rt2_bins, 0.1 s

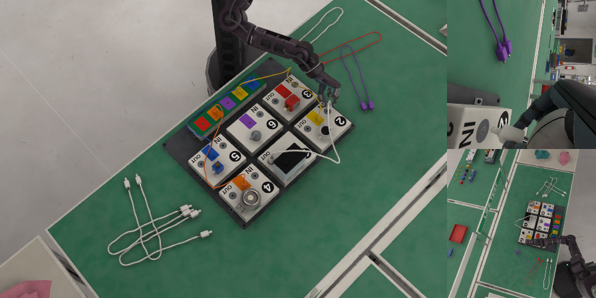R 314 -593 82, 8 -71 -70, 100 9 2, 5, tips 15 27 104, 14 51 105, 6 37 53, -9 36 47, -18 35 43. Base. Camera 142 -1471 1486, -11 43 -90, 99 13 -5

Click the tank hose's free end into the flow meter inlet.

0 128 128 128 128 128 128 255 128 128 128 128 128 128 128 128 128 128 128 128 128 128 128 128 128 128
